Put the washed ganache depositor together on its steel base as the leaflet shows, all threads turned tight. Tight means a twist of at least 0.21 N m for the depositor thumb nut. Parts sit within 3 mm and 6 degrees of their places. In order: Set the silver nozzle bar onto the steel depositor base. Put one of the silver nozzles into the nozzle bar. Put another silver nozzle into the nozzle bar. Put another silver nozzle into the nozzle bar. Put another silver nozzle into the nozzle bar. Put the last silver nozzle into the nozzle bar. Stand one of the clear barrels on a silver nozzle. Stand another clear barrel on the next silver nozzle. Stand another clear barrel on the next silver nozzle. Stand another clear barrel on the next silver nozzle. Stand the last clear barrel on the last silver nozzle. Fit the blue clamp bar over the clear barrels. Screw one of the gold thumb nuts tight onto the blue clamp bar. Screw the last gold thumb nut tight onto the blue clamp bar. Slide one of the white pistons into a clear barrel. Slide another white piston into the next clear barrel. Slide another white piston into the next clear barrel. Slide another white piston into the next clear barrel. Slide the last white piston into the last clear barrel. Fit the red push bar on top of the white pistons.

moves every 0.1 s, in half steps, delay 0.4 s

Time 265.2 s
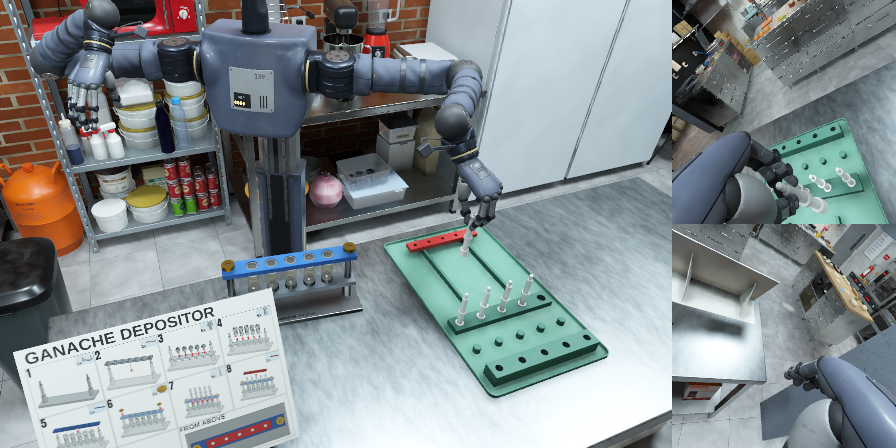C537 R369629520500600500482500402096t515488623i521606624m504606625r487607622l472604602e312620580 L576663467502600498437503578003t516463624i524443626m505447625r490457556l478459551e587620565

L390490493500510500500
Re502500500 L390490493500510502500e476502427
L390492493500512502500e470498422
L390494493500512500500e462502418
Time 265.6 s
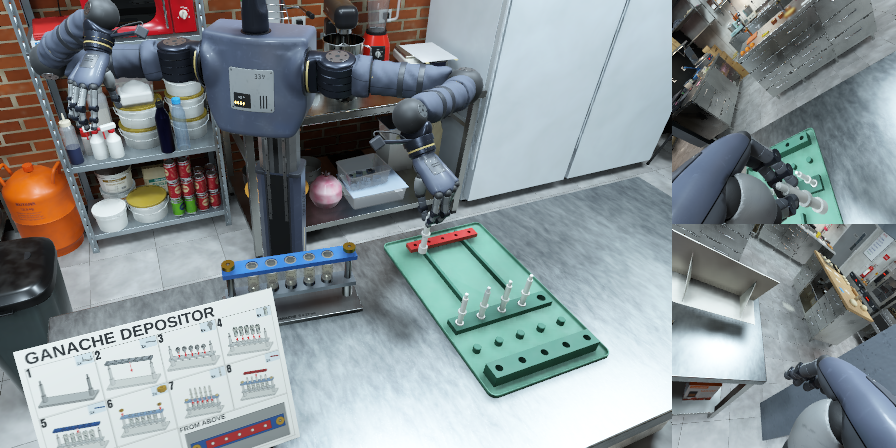C537 R369629520500600500482500402096t515488623i521606624m504606625r487607622l472604602e312620580 L551660466502600497445504583003t516463624i524443626m505447625r490457556l478459551e585621555

L388496493500512500500e454502416
L388496493500512500500
L390496493500512500500t500488496i498510496m500504498
L390498495500512500500
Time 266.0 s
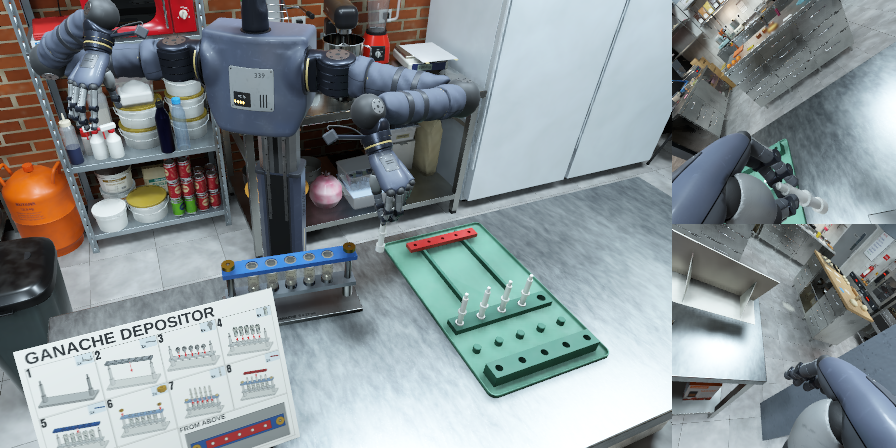C537 R369629520500600500482500402096t515488623i521606624m504606625r487607622l472604602e312620580 L527658464502600497452504587003t516463624i524443626m505447625r490457556l478459551e580622538

L390500495500512500500e424498424
Re500496504 L390500493500512500500e419496430
L390498493500512502500e417498438
L390500493500512502500e411498444
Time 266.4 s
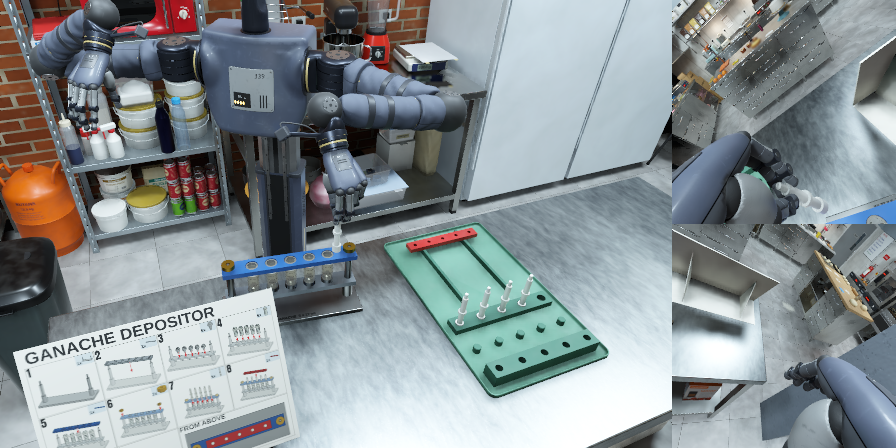C537 R369629520500600500482500402096t515488623i521606624m504606625r487607622l472604602e313620580 L503657462502600496460504592003t515463624i524444625m506447625r490457556l478459551e568623520

L392500495500512500500e410496450
L398502495500510500500
L426516496500508502500
L458528498
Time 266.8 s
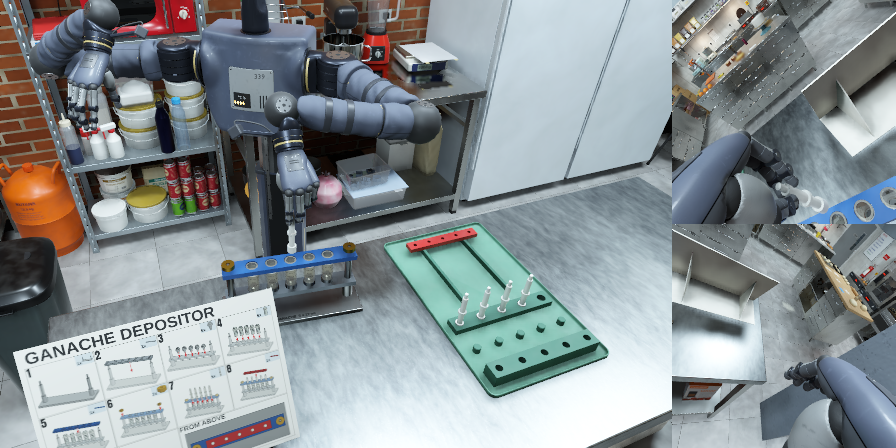C537 R369629520500600500482500402096t515488623i521606624m504606625r487607622l472604602e312620580 L478657461501600496468504595003t515463624i524444625m506447625r490457556l478459551e550623504

L484522499
hold
hold
L500498500498500500500
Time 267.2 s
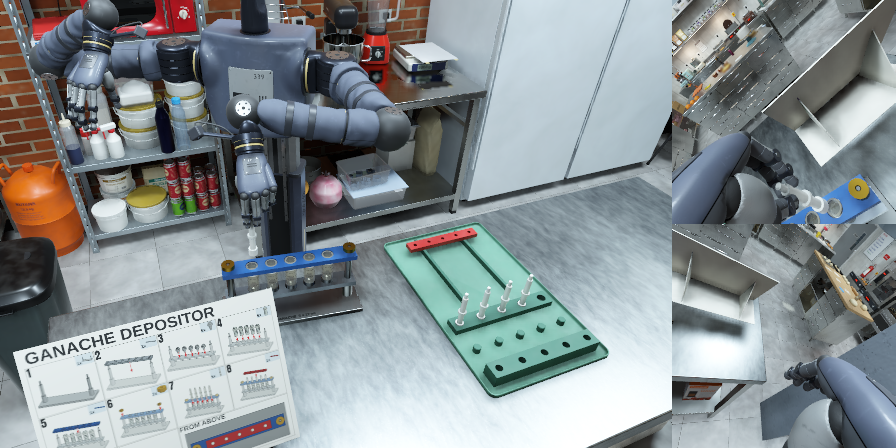C537 R368629520500600500482500402096t515488623i521606624m504606625r487607622l472604602e312620580 L459660459501600497475503597003t515463624i524444625m506447625r490457556l478459551e533623495

hold
L500500500
hold
hold
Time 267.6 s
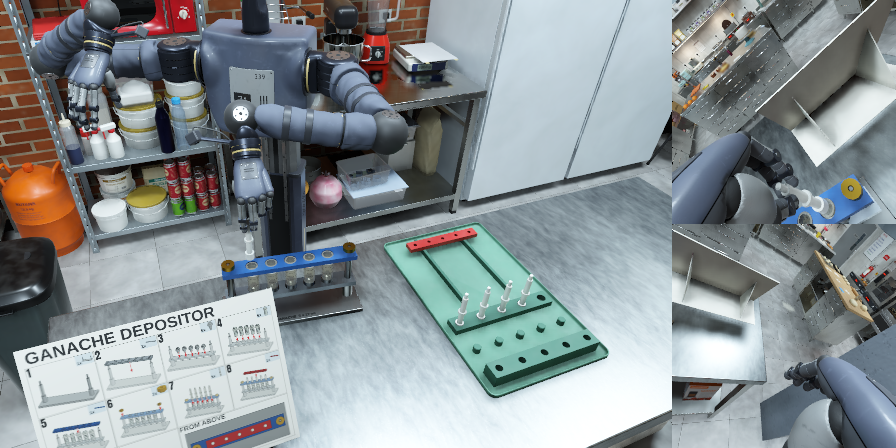C537 R369629520500600500482500402096t515488623i521606624m504606625r487607622l472604602e312620580 L458662459500600496475504597003t515463624i524444625m506447625r490457556l478459551e531625495

hold
L502500500
hold
hold
